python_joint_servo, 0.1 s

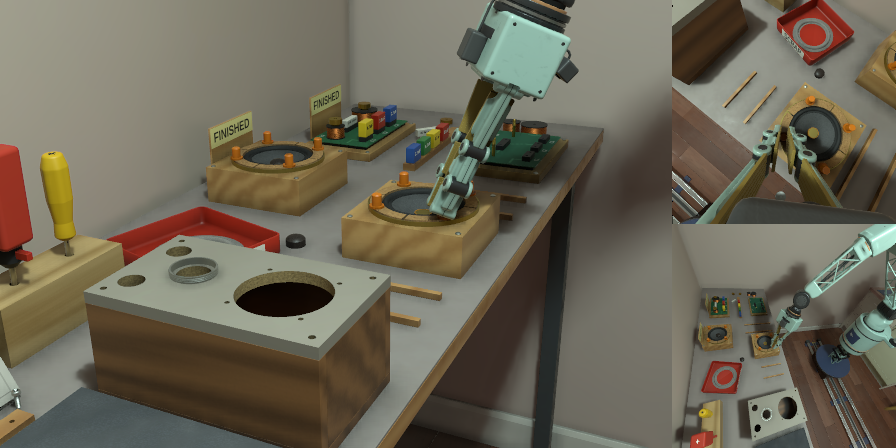R joints 1 44 99 35 20 -62, 941 44 946, 33 19 -92, 50 -87 0, 12. Torso joints 144. Camera 614 1003 1316, 42 -83 -38, -90 -45 -2
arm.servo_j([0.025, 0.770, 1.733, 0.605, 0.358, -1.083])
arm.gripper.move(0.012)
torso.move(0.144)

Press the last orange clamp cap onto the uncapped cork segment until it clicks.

arm.servo_j([0.023, 0.798, 1.727, 0.618, 0.347, -1.096])
arm.gripper.move(0.009)
torso.move(0.142)
